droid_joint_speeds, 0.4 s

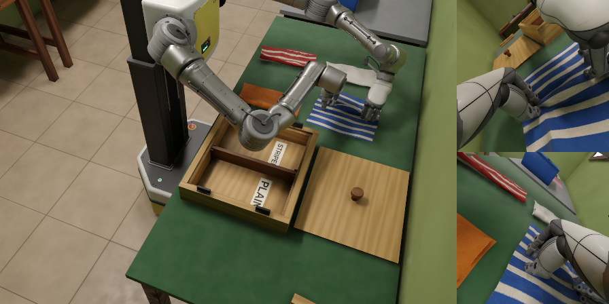R joints 62 32 -64 102 75 -58 -10, 591 59 17, 0 1 -100, 8 100 1, 14, tips 14 26 134, 25 55 136, 7 58 136, -11 53 132. L joints 74 27 -64 55 110 -67 -61, 748 42 17, 0 -1 -100, 8 100 -1, 5, tips 16 -34 135, 25 -52 135, 7 -58 136, -11 -54 131. Torso joints 628. Base. Camera 622 -1118 1064, -22 59 -77, 93 36 1

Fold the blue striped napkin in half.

[0.00, 0.00, 0.00, 0.00, 0.00, 0.00, 0.00, 1.00, 0.002, 0.039, -0.006, -0.005, -0.013, -0.003, -0.002, -0.003, -0.002, 0.000, 0.000, 0.000, 0.00, 0.00, 0.00, 0.00, 0.00, 0.00, 0.00, 1.00, 0.002, -0.013, 0.000, 0.000, 0.000, 0.000, -0.002, 0.008, -0.002, 0.000, 0.000, 0.000, 0.000, 0.000, 0.000, 0.000]
